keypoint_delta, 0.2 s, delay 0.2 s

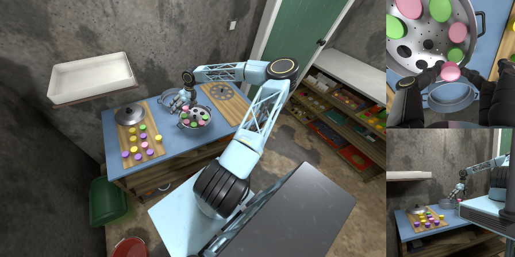R -54 779 780, -15 99 2, -94 -13 -32, 42, tips 0 -34 176, 30 111 168, 0 31 178, -30 110 168. Camera 925, 0 80 60, 100 0 0

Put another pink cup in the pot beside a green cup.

R515525522489498497516503509t500502499i500501499m500496499r500500500
